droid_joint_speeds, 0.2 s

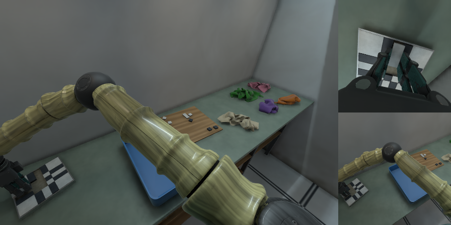R joints 104 -11 56 70 -61 -63 -35, 749 302 60, 0 0 -100, 97 24 0, 25. Torso joints 663. Base. Camera 122 -50 706, 66 -46 -60, -57 -82 0

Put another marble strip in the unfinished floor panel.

[-0.05, -0.02, -0.02, -0.03, -0.01, 0.04, -0.07, 0.82, 0.000, 0.000, 0.000, 0.00]
